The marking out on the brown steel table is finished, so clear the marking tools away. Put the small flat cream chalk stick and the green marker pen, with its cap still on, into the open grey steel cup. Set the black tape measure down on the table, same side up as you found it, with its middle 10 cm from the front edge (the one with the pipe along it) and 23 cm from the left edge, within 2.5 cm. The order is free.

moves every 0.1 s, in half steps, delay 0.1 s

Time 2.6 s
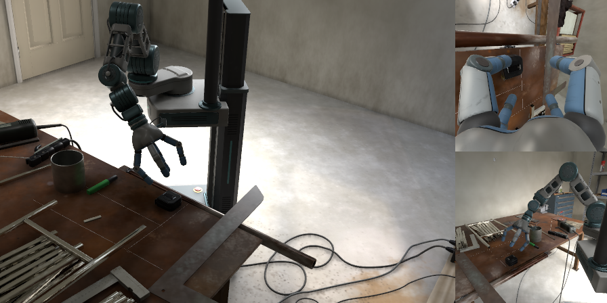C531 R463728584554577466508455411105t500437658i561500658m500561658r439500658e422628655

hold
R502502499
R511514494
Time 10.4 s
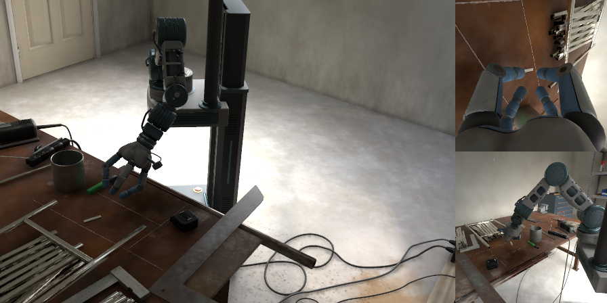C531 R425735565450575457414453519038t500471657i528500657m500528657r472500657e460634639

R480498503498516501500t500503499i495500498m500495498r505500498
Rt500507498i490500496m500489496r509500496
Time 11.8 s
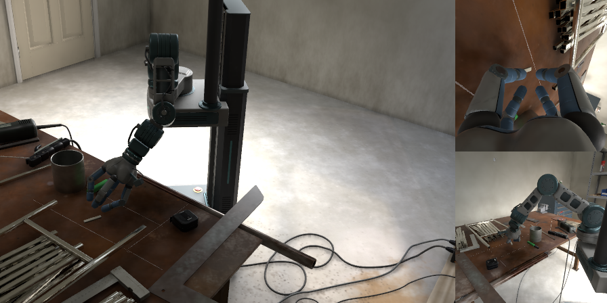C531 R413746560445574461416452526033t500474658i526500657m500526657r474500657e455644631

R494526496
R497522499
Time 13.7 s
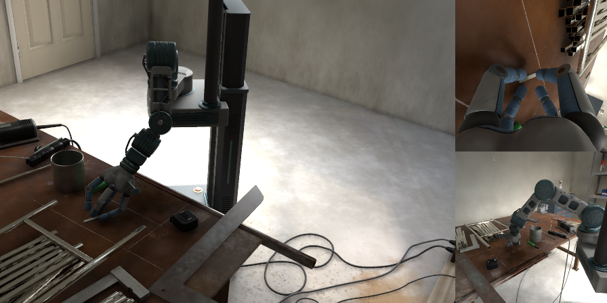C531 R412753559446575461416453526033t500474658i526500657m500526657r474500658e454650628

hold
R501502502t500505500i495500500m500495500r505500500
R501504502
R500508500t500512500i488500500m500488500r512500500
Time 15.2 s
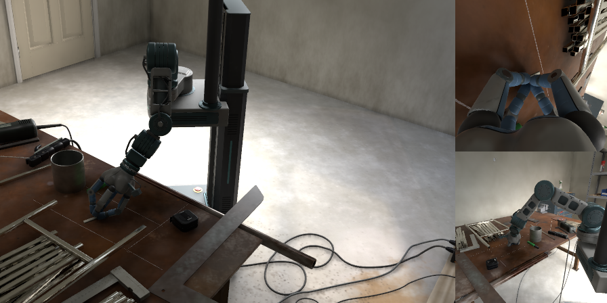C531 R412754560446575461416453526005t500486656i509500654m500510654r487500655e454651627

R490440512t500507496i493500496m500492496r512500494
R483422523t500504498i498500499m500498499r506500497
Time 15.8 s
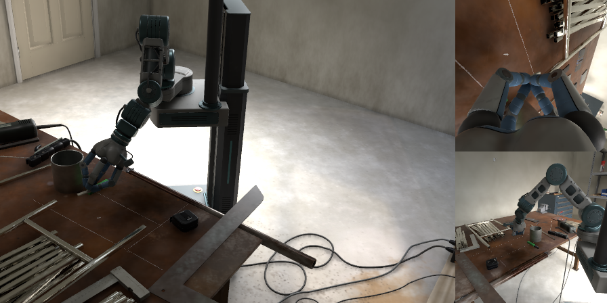C531 R406733569452579463412457521006t500486656i510500654m500511654r487500656e447633640

R445440570514492482500t500510494i488500492m500487492r516500490
R441450576516492481500t500512494i486500491m500485491r518500489
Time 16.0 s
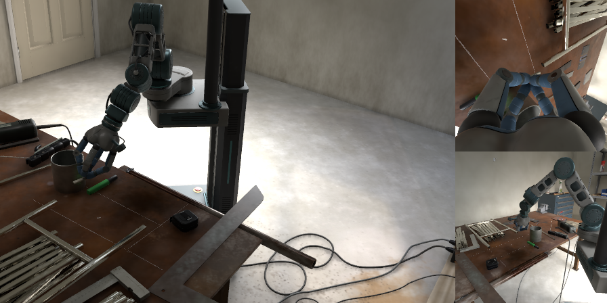C531 R400726576458584466409461517005t500486656i509500654m500510654r487500656e440626648

R440460578518492480500m500486491
R438470579518492478500
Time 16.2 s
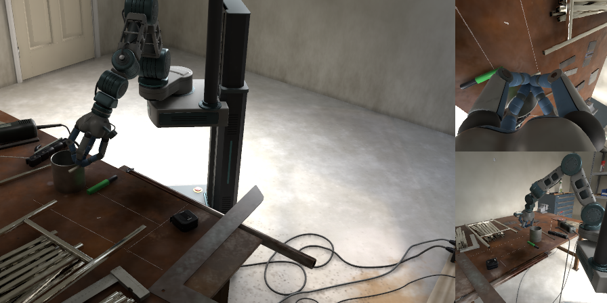C531 R395721584465589470406467512005t500486656i509500654m500510654r487500656e434621657

R440482578518494478500
R445490570516494481500
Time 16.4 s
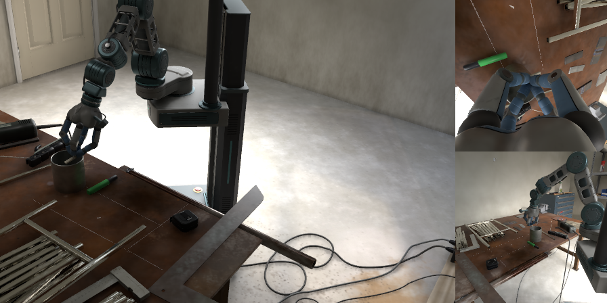C531 R388719593472593474404473507005t500486656i509500654m500510654r487500655e428619664

R460494552512494487500
R472496534509496490500t500510495i489500494m500489494r515500492
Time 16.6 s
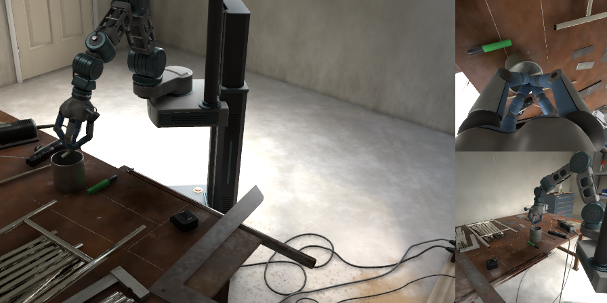C531 R383718600478595479402479504005t500486656i509500654m500510654r487500655e423618669

R486498518t500508496i492500495m500491495r513500493
Rt500504498i498500499m500498499r506500497
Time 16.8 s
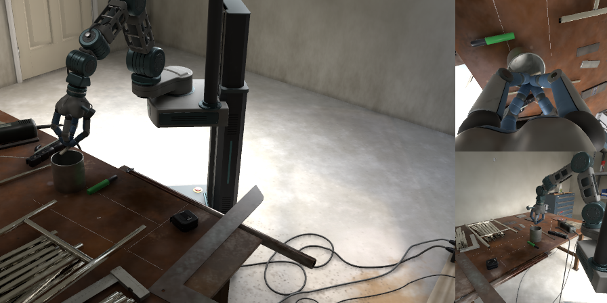C531 R381717603481596481402481502005t500486656i509500654m500510654r488500656e421618671

hold
hold
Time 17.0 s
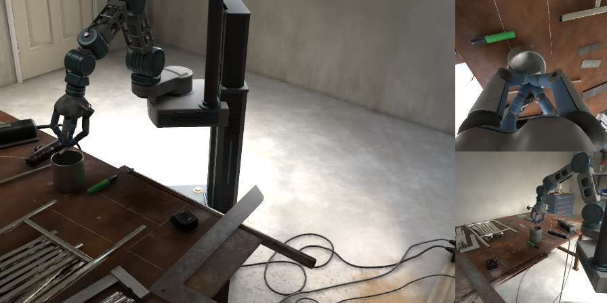C531 R381718603482597481402482502006t500486656i510500654m500511654r487500656e420618671

R497512499503500497500
R497528497508500493500
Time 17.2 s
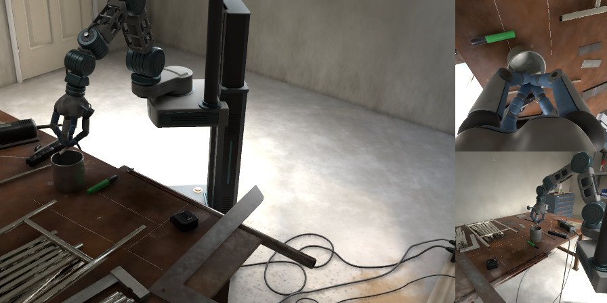C531 R381718603482597482402482502007t500486656i510500654m500511654r487500656e420618671

R494544496511500489500
R494550496514500486500
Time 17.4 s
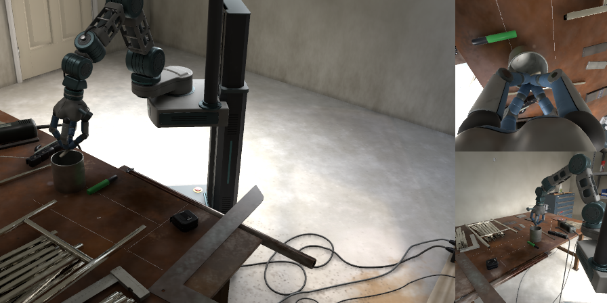C531 R380721603485598485401485501007t500486656i510500654m500511654r487500656e419619668

R494546496512500487500
R494536496509500490500
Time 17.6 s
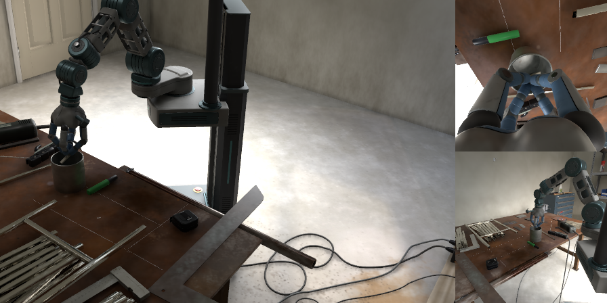C531 R380727602490599491400490501007t500486656i510500654m500511654r487500656e415622664

R497528497506500493500
R497522499
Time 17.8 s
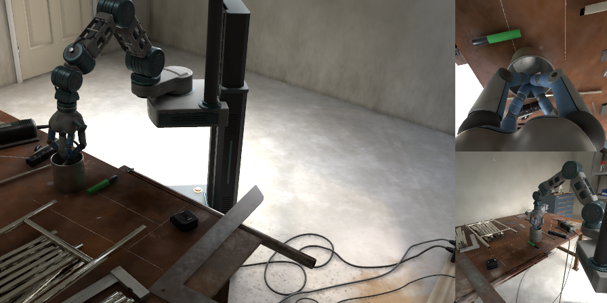C531 R379730602493600494400493501007t500486656i510500654m500511654r487500656e413625660

R497522499
R497518499
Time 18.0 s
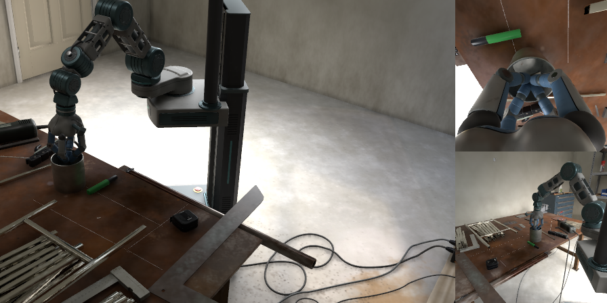C531 R379733602494600494400494500007t500486656i510500654m500511654r487500656e411627658

R499512498t500502499i500500499m500499499r503500498
Rt500498500i505500501m500504501r497500500
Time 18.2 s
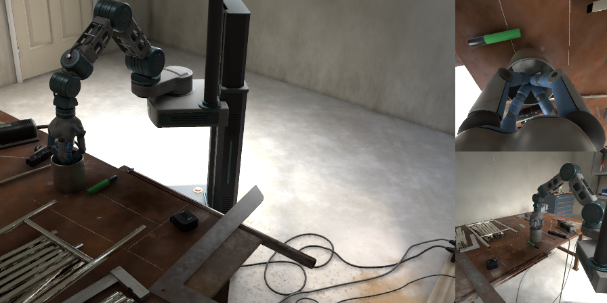C531 R379735602494600494400494500007t500486656i510500654m500511654r487500656e411628657

Rt500495501i508500503m500507503r494500502
Ri508500503m500507503r493500502
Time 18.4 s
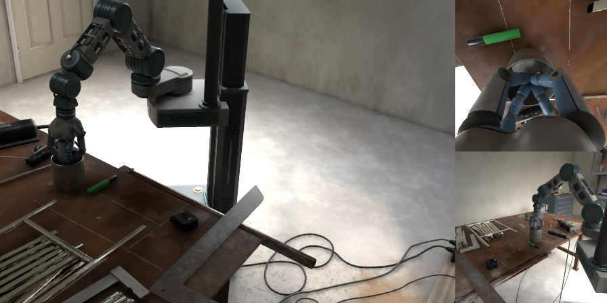C531 R379735602494600494400494500009t500485656i513500655m500514655r486500655e411628657

hold
R501498502t500495501i507500501m500506501r494500501
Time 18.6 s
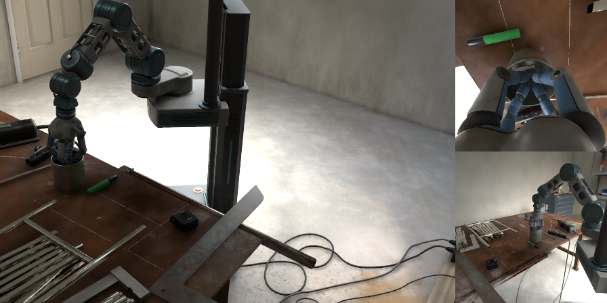C531 R379735602494600494400494500017t500481657i518500657m500518657r482500657e411628657

R500494500m500505500r495500500
R500490500
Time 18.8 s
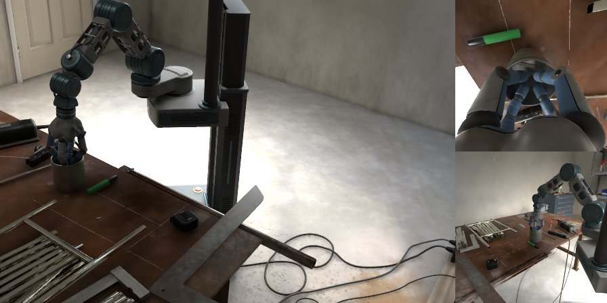C531 R379735602494600494400494500023t500479658i521500657m500521658r479500657e411628657

hold
hold
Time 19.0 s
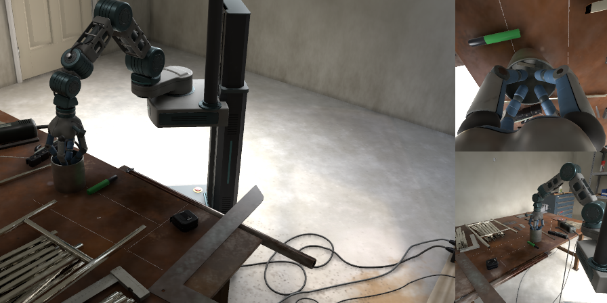C531 R379734602494600494400494500027t500477658i523500658m500523657r477500657e411628658

hold
R500484500
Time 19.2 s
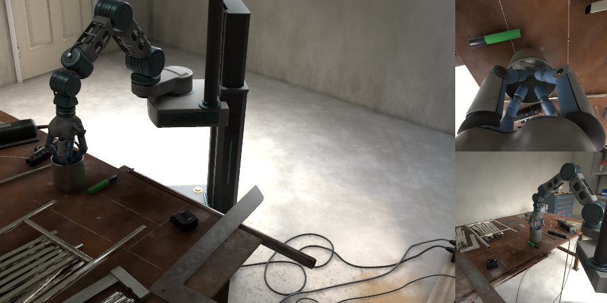C531 R379734602494600494400494500027t500477658i524500658m500523657r476500657e411628658

R501464502
R508446505498500501500
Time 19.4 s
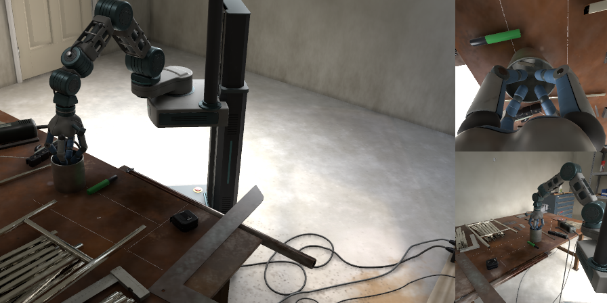C531 R379731602494600494400494500027t500477658i524500658m500523657r476500657e411627658

R521442509497500503500t500498500i501500500m500502500r498500500
R538466516489496511500
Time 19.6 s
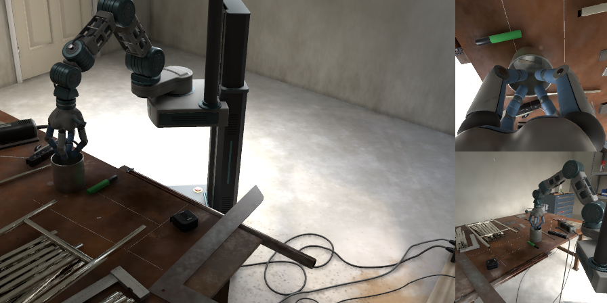C531 R380725602493600493400493501028t500477658i524500658m500523657r476500657e413625661

R552496523480492516500t500497500i503500500m500503500r497500500
R564516534475492520500
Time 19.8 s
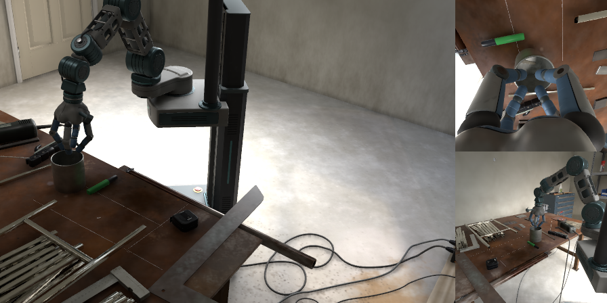C531 R385723604489599488401489499031t500475658i525500658m500525657r475500657e417621665

R572522537474492522500t500497500i503500500m500503500r497500500
R576524538474492522500
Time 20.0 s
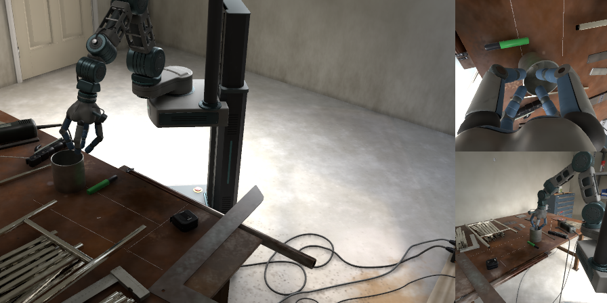C531 R391725607482596478402481498033t500474658i526500658m500526657r473500657e423617672

R571522535475492520500t500497500i503500500m500503500r497500500
R552518525482494515500e515494524
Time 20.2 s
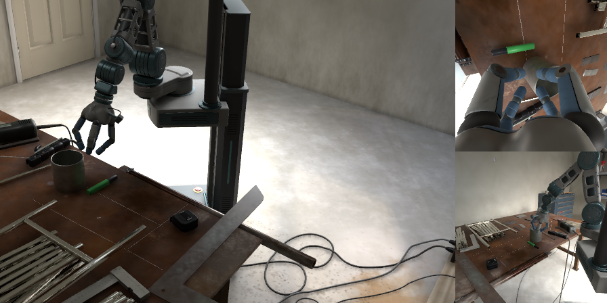C531 R399727611475592468404473497037t500472658i528500658m500528657r472500657e429615677

R534512517491494510500e486502518
R521510516494496507500e482504513
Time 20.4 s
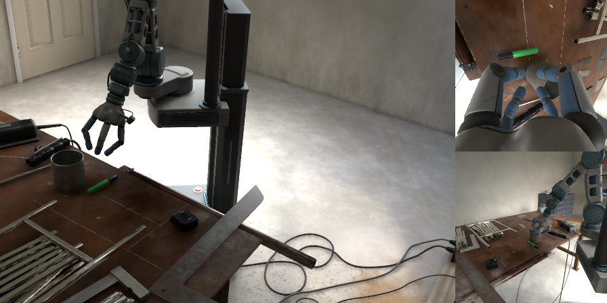C531 R404729613471588462406467496040t500470658i529500658m500529657r471500657e431614680

R524508512491498505500e491506510
R527508509491496505500e500506504
